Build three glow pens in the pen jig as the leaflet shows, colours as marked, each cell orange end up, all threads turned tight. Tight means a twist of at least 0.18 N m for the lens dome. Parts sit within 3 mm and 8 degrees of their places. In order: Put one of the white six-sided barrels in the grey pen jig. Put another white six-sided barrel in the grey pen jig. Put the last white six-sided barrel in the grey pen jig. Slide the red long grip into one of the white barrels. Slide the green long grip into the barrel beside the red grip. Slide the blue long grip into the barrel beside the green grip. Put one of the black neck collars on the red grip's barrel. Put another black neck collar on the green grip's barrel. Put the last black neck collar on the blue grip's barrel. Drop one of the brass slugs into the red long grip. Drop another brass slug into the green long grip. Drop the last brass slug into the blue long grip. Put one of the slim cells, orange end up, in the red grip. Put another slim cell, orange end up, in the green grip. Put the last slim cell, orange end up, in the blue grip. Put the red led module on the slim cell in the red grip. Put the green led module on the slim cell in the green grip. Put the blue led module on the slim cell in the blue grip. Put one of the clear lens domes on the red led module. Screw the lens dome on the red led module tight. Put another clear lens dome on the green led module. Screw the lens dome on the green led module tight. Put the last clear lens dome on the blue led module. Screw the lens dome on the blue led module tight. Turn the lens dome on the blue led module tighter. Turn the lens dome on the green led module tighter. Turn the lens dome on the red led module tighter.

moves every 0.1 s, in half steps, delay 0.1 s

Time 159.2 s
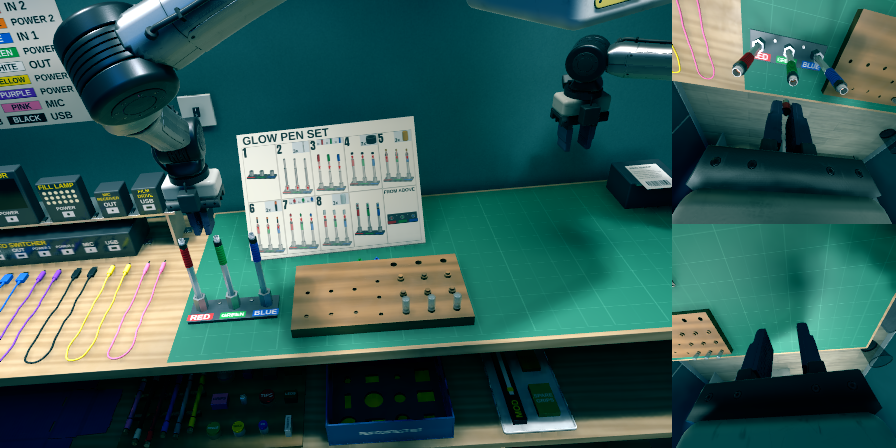C534 R613634504500600500600500508032e682579461 L423636460500600500600500499009e438539396

L430520514
L463534508
L489528503
L499512501
hold
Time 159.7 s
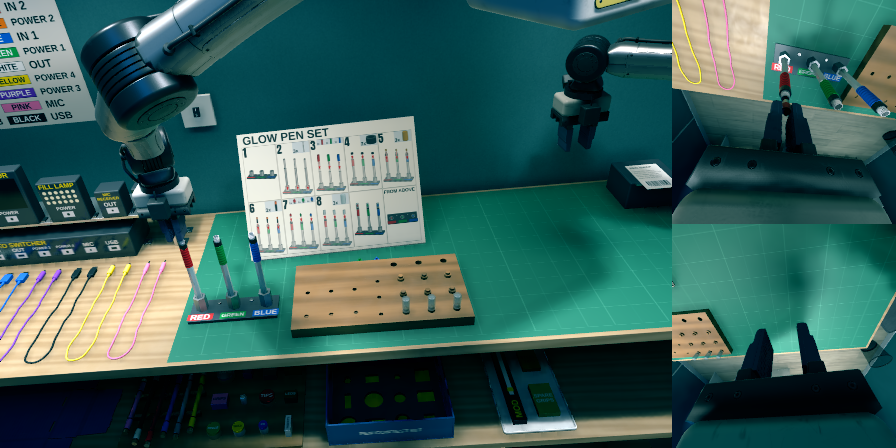C534 R613634504500600500600500508032e682579461 L411641463500600500600500499009e440545405

hold
hold
hold
L499502499
L499506499
L500510500
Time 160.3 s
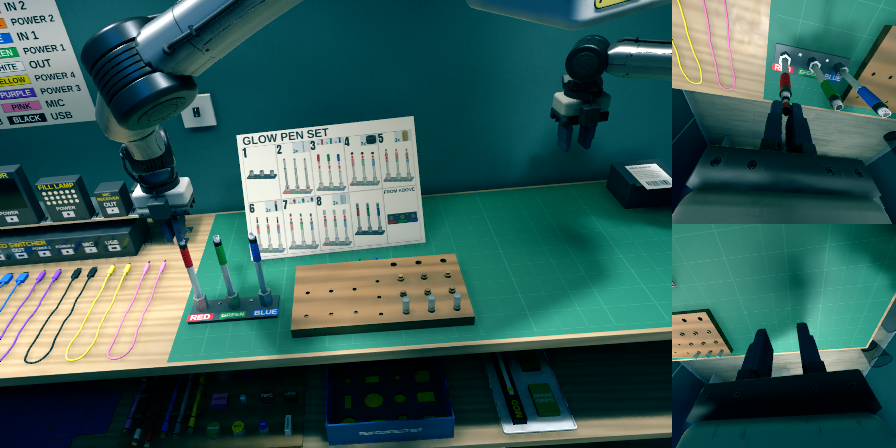C534 R613634504500600500600500508032e682579461 L410641463500600500600500499009e440545405

L500510500
L500510500
L500512500
L501512501
hold
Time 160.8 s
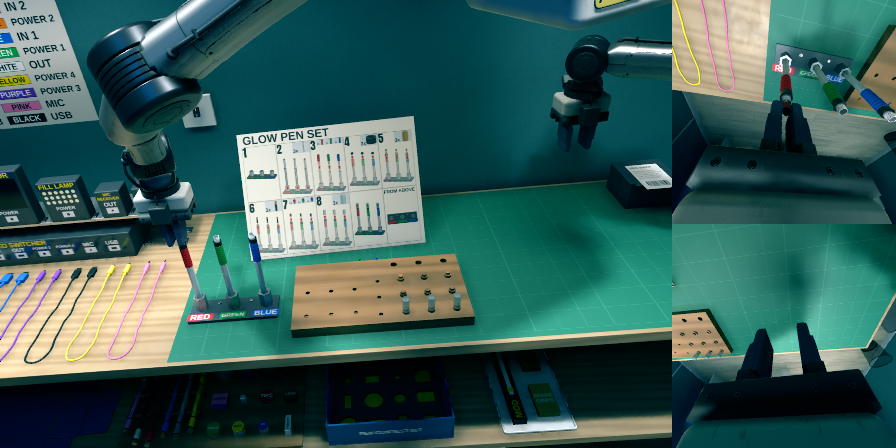C534 R613634504500600500600500508032e682579461 L410643463500600500600500499009e441547406

L500502500
hold
hold
L501502499500500500518
hold
hold
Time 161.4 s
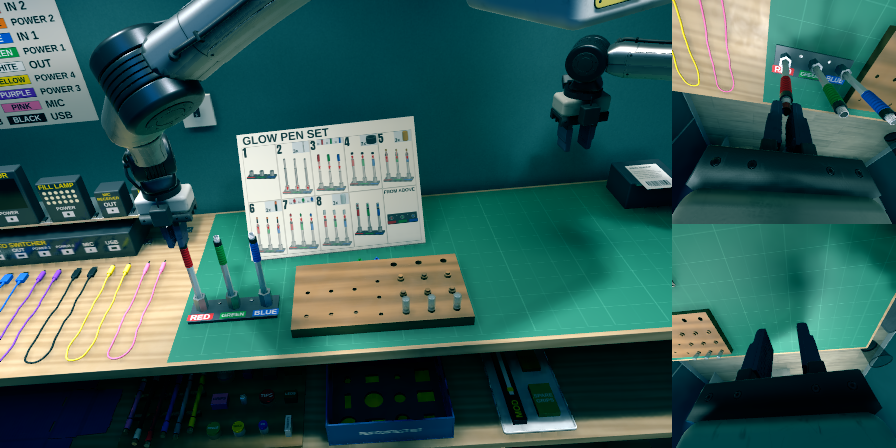C534 R613634504500600500600500508032e682579461 L410644463500600500600500499009e441547406

hold
hold
hold
L499496501
L501474504
L508452511
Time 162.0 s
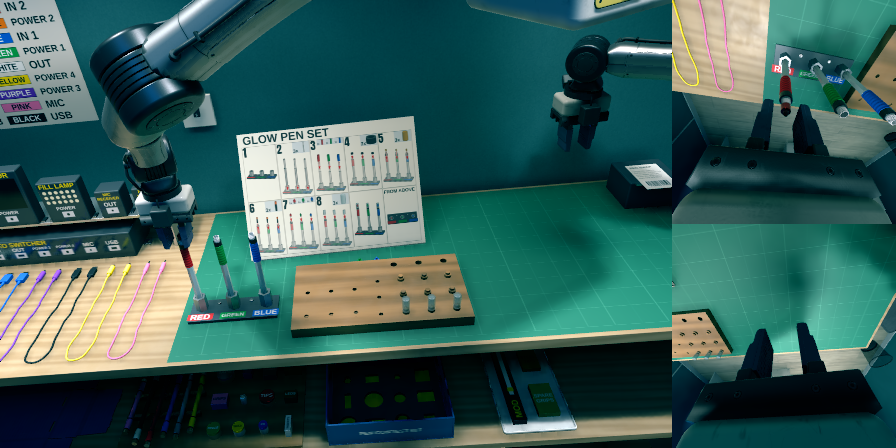C534 R613634504500600500600500508032e682579461 L410645463500600500600500499027e441547406

L530458537
L557480568
L579500585
L580510581e510522551
L584524564
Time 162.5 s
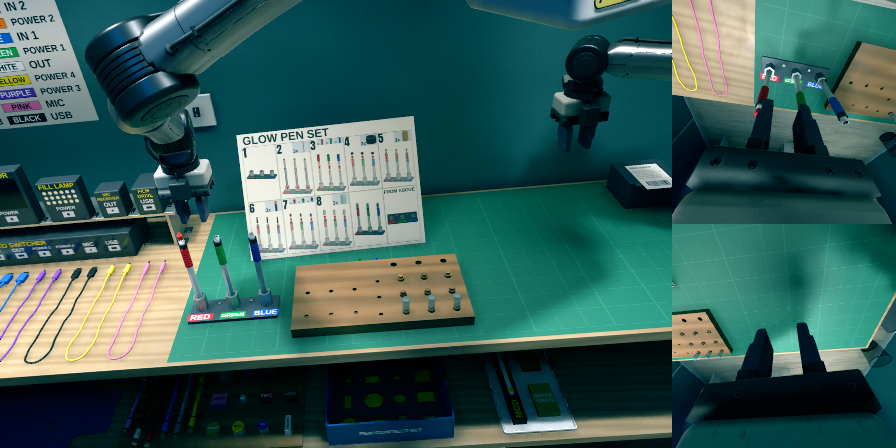C534 R613634504500600500600500508032e682579461 L421637474500600500600500499027e440546409

L590536550
L597550534499500499500
L596558525
L596560522
L594558520
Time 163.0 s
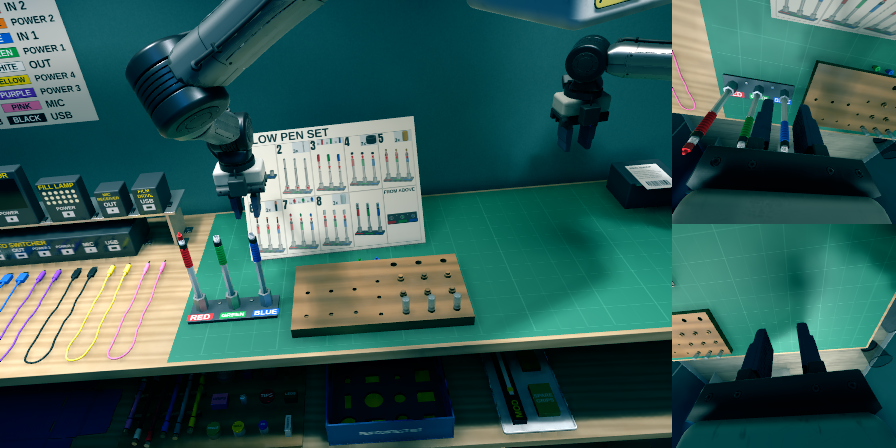C534 R613634504500600500600500508032e682579461 L442646485500600500600500500027e446555418

L594558520
L594560520e543544533
L594560520e547542538
L594558520
L594558520
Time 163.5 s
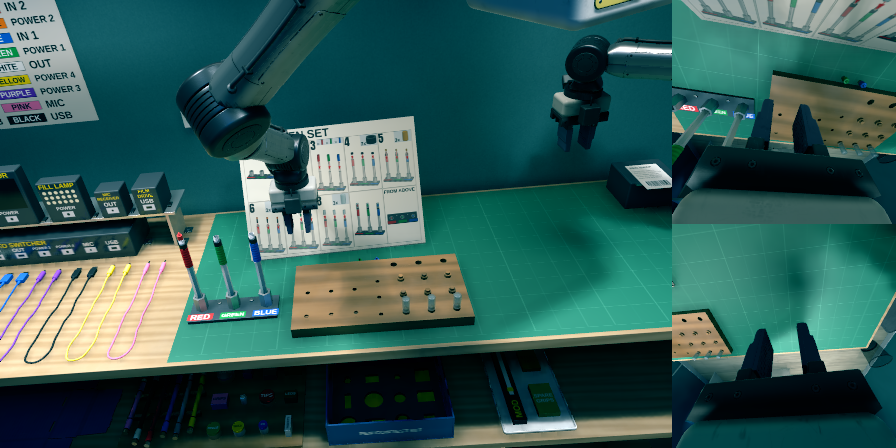C534 R613634504500600500600500508032e682579461 L468663491500600500600500500027e457567427

L594558520
L594558520
L587556519
L562554513
L534546506
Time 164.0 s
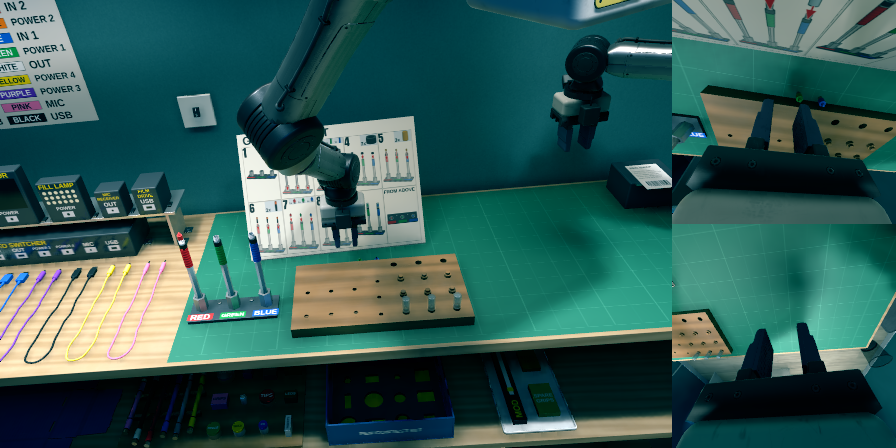C534 R613634504500600500600500508032e682579461 L492678495500600500600500500027e475578436

L510528502
L503510500
hold
hold
L500514500
